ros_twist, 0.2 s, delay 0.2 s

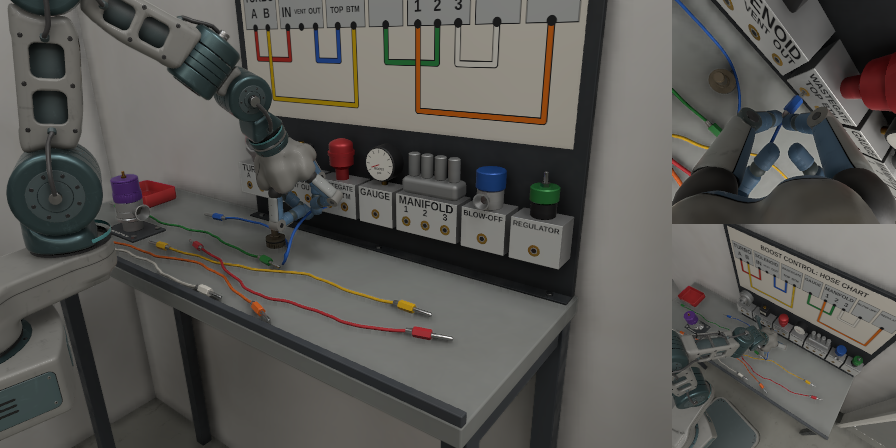R 611 6 88, 49 8 -87, 22 -97 3, 16, tips 0 -14 160, 9 0 155, 0 20 124, -21 0 124. Base. Camera 60 -771 431, 57 74 -36, 78 -63 -5

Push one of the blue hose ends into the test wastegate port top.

twist: {linear: {x: 0.022, y: 0.006, z: 0.006}, angular: {x: 0.00, y: 0.00, z: 0.00}}
gripper: {position: 0.000}
thumb: {thumb_x: 0.000, thumb_y: 0.000, thumb_z: 0.000}
index: {index_x: 0.000, index_y: 0.000, index_z: 0.000}
middle: {middle_x: 0.000, middle_y: 0.000, middle_z: 0.000}
ring: {ring_x: 0.000, ring_y: 0.000, ring_z: 0.000}
cmd_vel: {linear: {x: 0.000, y: 0.000}, angular: {z: 0.00}}
